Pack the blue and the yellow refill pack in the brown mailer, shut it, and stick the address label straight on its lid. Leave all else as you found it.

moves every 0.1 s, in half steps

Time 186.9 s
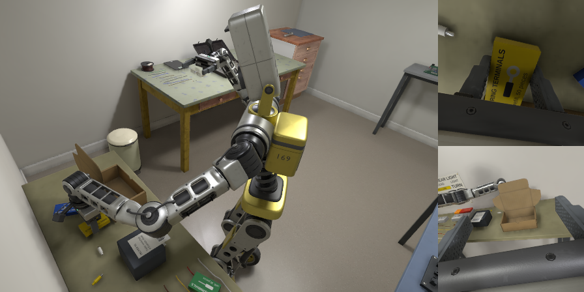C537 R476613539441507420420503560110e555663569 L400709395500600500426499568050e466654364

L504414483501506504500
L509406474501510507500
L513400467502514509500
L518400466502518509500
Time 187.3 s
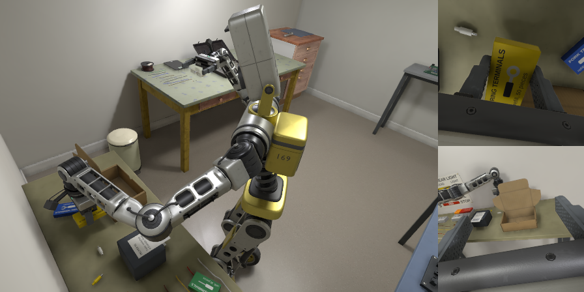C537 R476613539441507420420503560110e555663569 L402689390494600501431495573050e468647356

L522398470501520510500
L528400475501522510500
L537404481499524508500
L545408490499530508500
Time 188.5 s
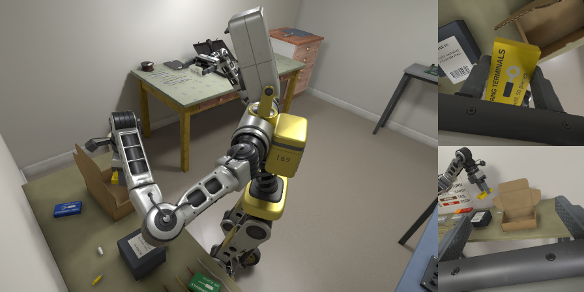C537 R476613539441507420420503559110e555664570 L435655406487599506493493599050e474631345

L545512599496526493500e452478551
Re501500499 L539510602495524494500e448474562
Re501502499 L533504604496522496500e447470573
L528496604498520494500e451462581
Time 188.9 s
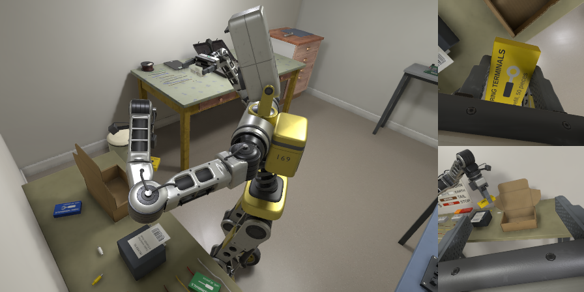C537 R476613539441507420420503560110e555664570 L444657428492600505511496599050e463626359

L521486602496518493500e455458591
L515478601496518493500e463450597
L510470601496516496500e473448599
L504460598496514496500e484442597
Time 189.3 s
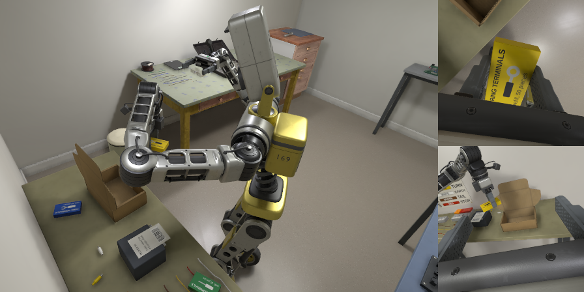C537 R476613539441507420420503560110e555664570 L447653450497600502524499597050e454616379

L501460582497512497500e493450586
L496466559499508499500e499466562
L498478534499506499500e501482537
L499490514
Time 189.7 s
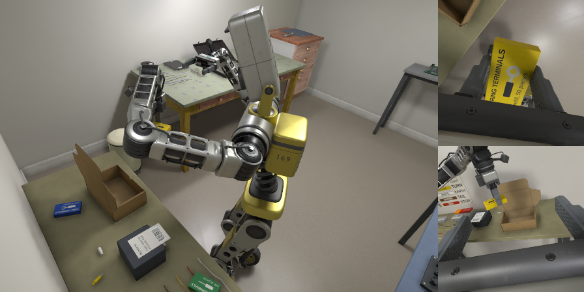C537 R476613539441507420420503560110e555663570 L447646464500600500530500595050e454607394

hold
hold
hold
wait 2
B502500494
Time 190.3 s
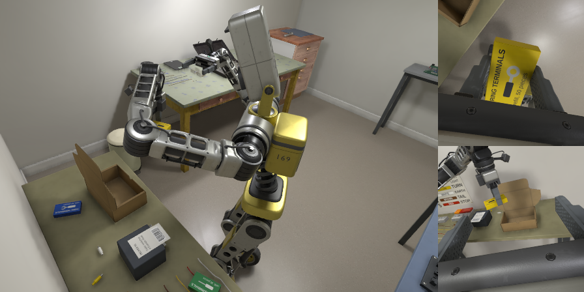C537 R476613539441507420420503560110e555664570 L447646464500600500531500595050e453607394

B507500483
B513500470
R500502503 B518499458
L500502503 B522499448
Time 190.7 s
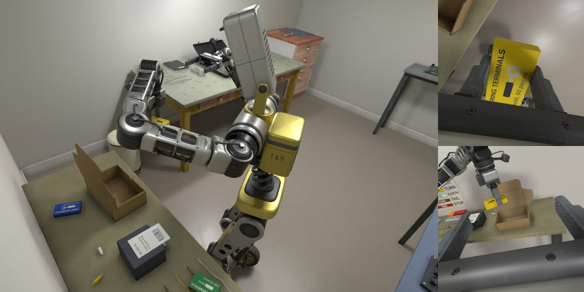C537 R479613546434507425425503566110e560664571 L444646474500600500538500592050e445607404

B525499440
R501500501 B529498433
B531498427
L500500503 B532498424
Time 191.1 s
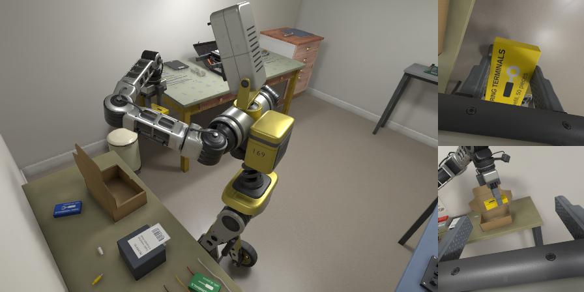C537 R490613564421507439439503579110e573664572 L440646501500600500556500583050e427607432

B532498423
B532497423
B531497426
B529498431
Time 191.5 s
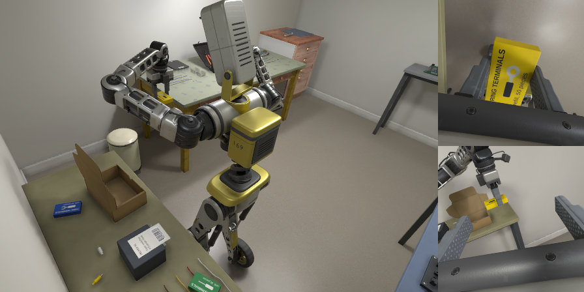C537 R505613582409507459459503591110e589664570 L443646532500600500573500568050e414607467

B526499438
B523499447
B519499457
L499498499 B514500468
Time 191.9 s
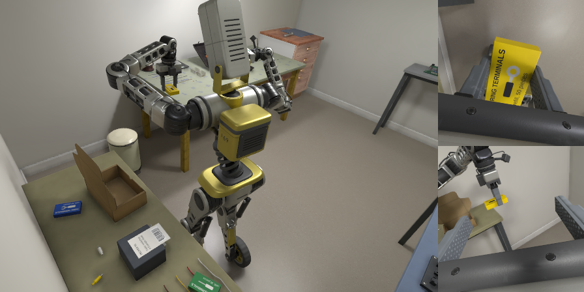C537 R519613592403507475475503597110e599664567 L448646553500600500584501555050e410607494

R499500499 B508500480
R497498497 B504500492
B508500503
R499500501 B520500512
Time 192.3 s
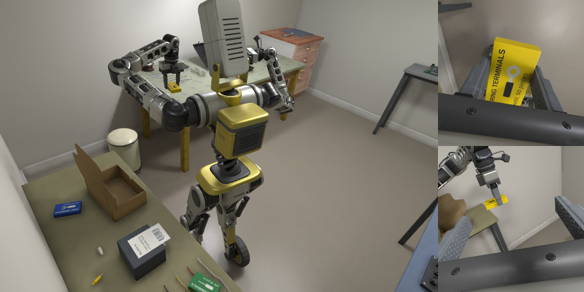C537 R521613594403507478478503598110e600664567 L450646557499600500585500552050e409607500

R496502504 B535500519
B548501524
R496502504 L496502501 B556502529
B560502531
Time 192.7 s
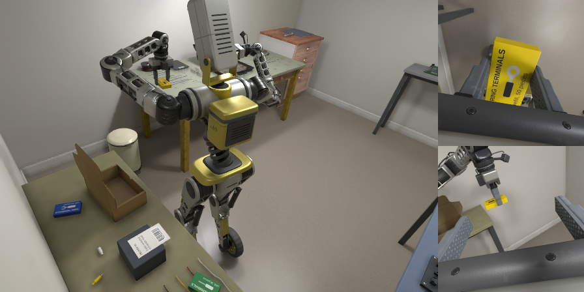C537 R502613610404507471471503596110e583663588 L433646568499600500582500558050e397607508

B560502531
B555501529
B546501525
B535501518
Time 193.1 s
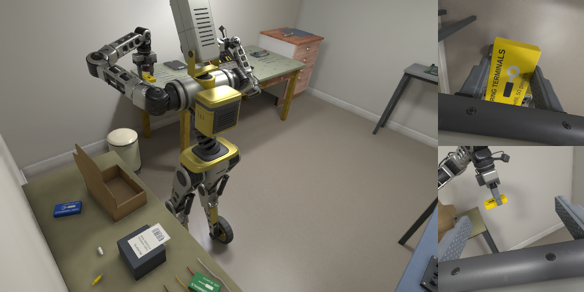C537 R476613628407507463463503593110e559663613 L412646580500600500576500565050e381607517

R504498496 L504498499 B521500511
hold
B500500504
B498500507
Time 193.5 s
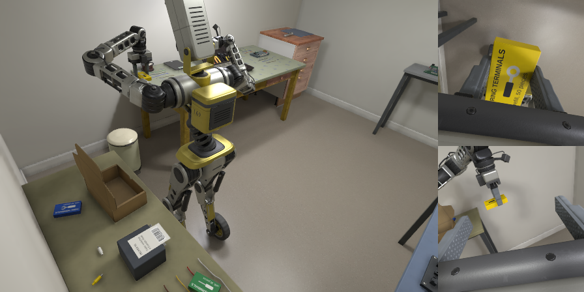C537 R470613632408507461461503592110e553664618 L407646582500600500575500566050e377607519

B499500513
B500500518
B501500524
L499498499 B501500528
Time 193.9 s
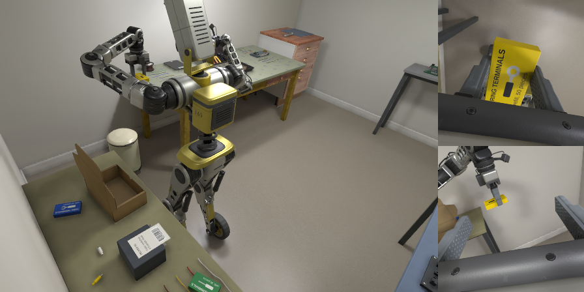C537 R464613630410507456456503590110e548664621 L404646577500600500571500570050e378607512

B500500533
L499500499 B500500538
R499500499 B500500542
B500500546
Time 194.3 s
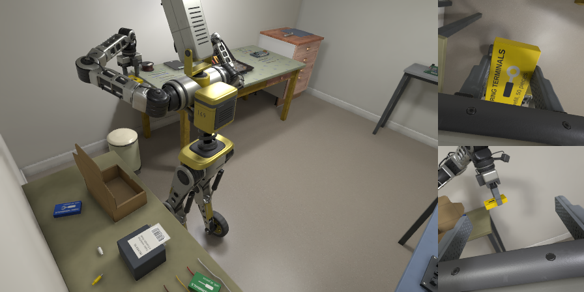C537 R451613626416507446446503584110e536664627 L397646567500600500563500578050e378607499

B500500551
L501498499500498500500 B500500555
B500500559
B499500562
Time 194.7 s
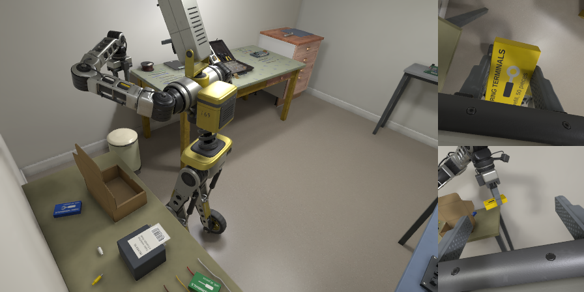C537 R433613618426507433433503574110e517664633 L390646551500600500549500587050e382607481

B499500566
L499500499 B500500569
B500500572
B500500574
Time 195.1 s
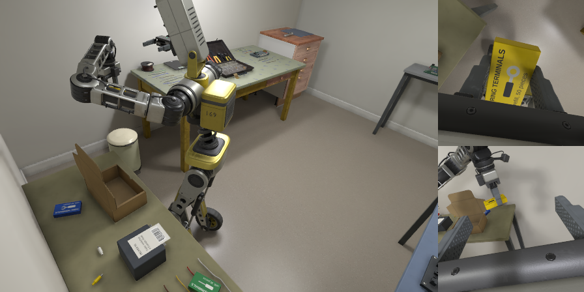C537 R413613604441507419419503559110e492664635 L384646529500600500529500596050e392607459

B499500577
B499500579
B499500581
R499500499 B500500583
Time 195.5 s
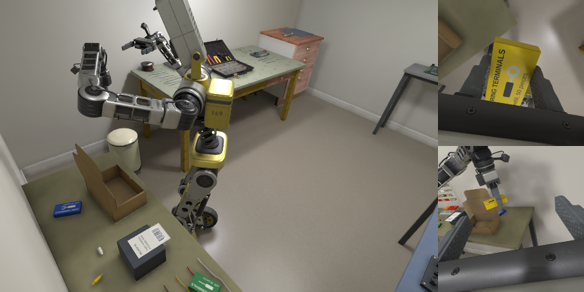C537 R395613583462507408408503538110e463664631 L384646503500600500506500600050e408607436

B500500585
B500500586
B499500586
B499500586
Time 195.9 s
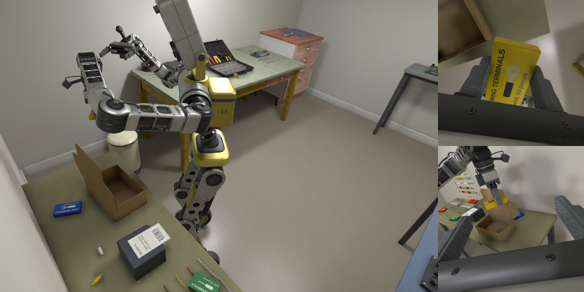C537 R380613555487507401401503513110e434663620 L390646475500600500480500598050e430607417

B500500587
B500500587
R500500500 B500500586
B499500585
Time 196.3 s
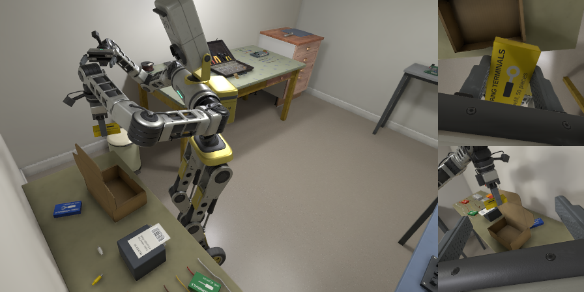C537 R373613524513507401401503487110e408663601 L404646450500600500455500590050e458607405

B499500585
B499500584
B500500582
B500500579
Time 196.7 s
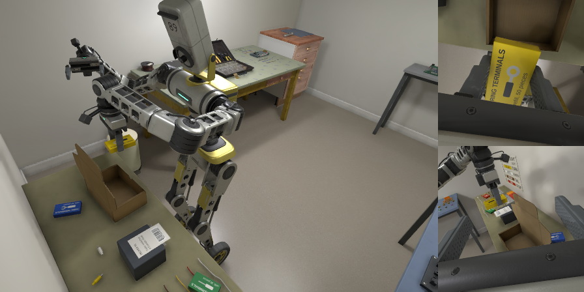C537 R375613494538507408407503462110e389663577 L423646430500600500434500575050e487607399

B500500577
B499500575
B499500573
B500500570
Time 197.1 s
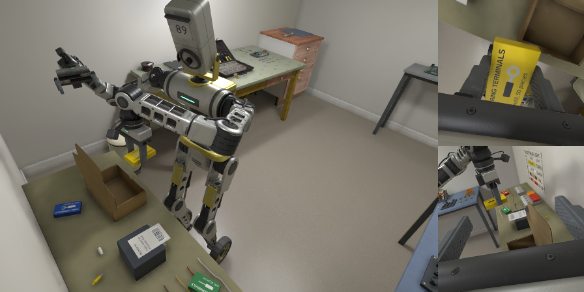C537 R383613468558507419418503442110e378663552 L444646417500600500419500558050e513607401

B500500566
R499500501 B500500563
B499500559
B499500556
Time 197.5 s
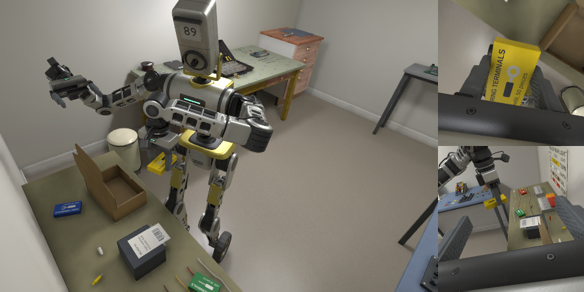C537 R393613448572507431431503428110e373663530 L464646409500600500409500542050e534607407

L499500501 B500500552
B500500547
B500500542
B500500538
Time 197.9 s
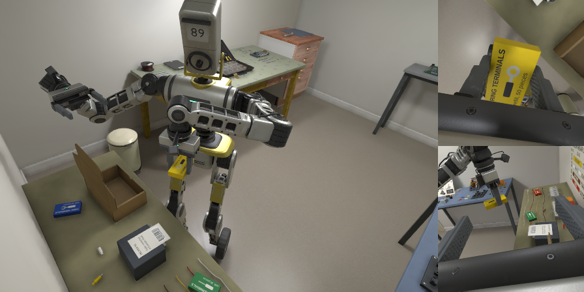C537 R404613434581507442442503419110e372663512 L479646406500600500404500528050e549608414

B500500534
R499500501 B500500530
R499500501 B500500524
L499498501 B499500519
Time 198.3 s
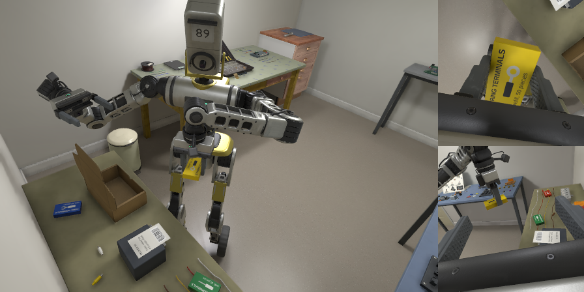C537 R412613427586507450450503414110e372664501 L489646405500600500402500519050e558608420

B499500514
R499500501 L499498501500502500500 B500500509
B500500504
L499500499
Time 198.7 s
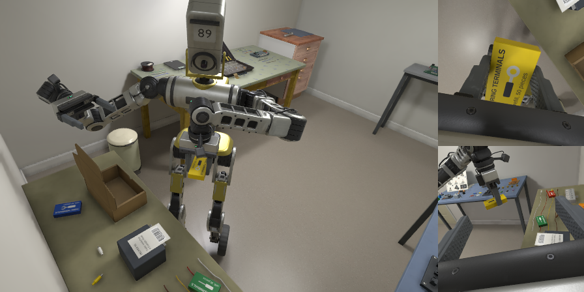C537 R414613424588507453452503412110e373664498 L492646406500600500401500517050e561607422

hold
hold
hold
R490504482509504508500
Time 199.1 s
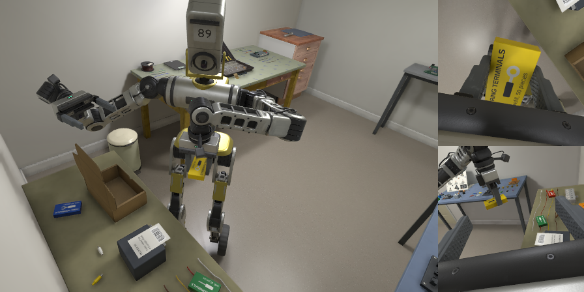C537 R414613424588508452452503412110e373664498 L492646406500600500401500517050e560607422

R478508466519508512500
R468512458526510517500
R467518457529510520500
R463520458527512521500
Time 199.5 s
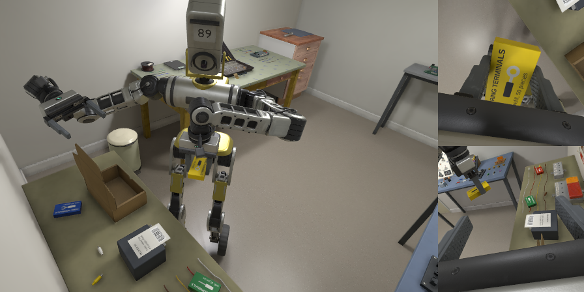C537 R408617415582529450445513417110e368652495 L492646406500600500401500517050e560607422

R461522459527514521500
R462526464528514523500
R464530465528512523500
R464536468526512523500
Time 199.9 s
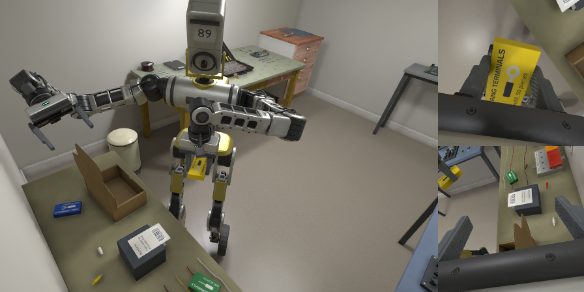C537 R399622407570552451435519426110e367643488 L492646406500600500401500517050e560607422

R462540472527512524500
R462546478527512524500
R463550482524512524500
R461558486524514524500
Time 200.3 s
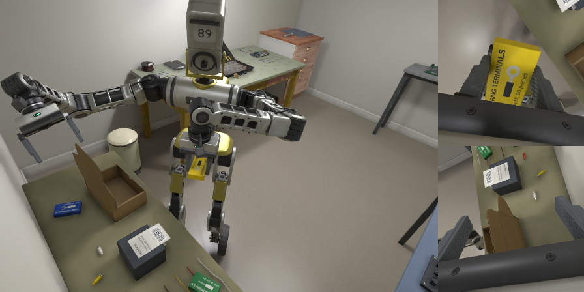C537 R391633403555572458425519436110e368638482 L492646406500600500401500517050e560607422

R462564491524514524500
R462570496524514524500
R463578501524516524500
R461588508523516525500
